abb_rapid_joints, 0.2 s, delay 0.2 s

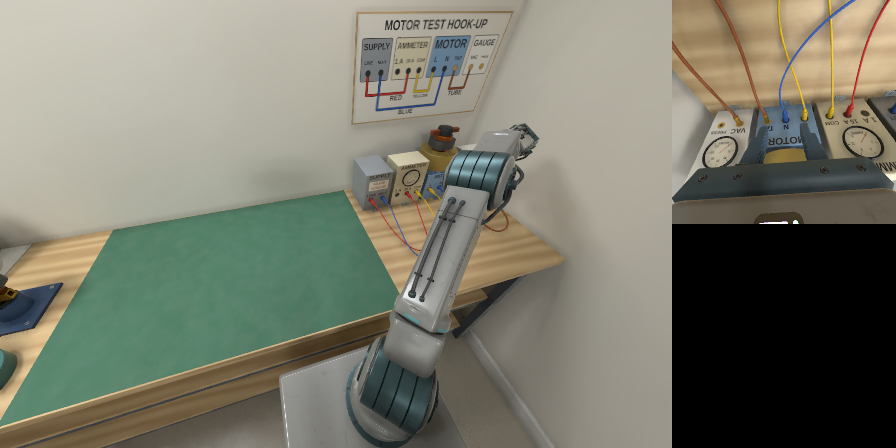R joints 45 45 -20 59 43 65 -71, 544 -526 153, 50 -2 -86, 2 100 -1, 45. Torso joints 413. Base. Camera 2 126 608, 69 -21 -70, -29 -96 0
MoveAbsJ [44.9,45.4,-19.7,59.0,43.2,64.7,-70.5], vmax, fine, tool0;
g_MoveTo 44.6;
Set_torso [412.9];
Set_base [0.0,0.0,0.0];

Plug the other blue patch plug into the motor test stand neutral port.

MoveAbsJ [47.9,37.8,-20.8,61.7,40.9,71.1,-71.6], vmax, fine, tool0;
g_MoveTo 59.6;
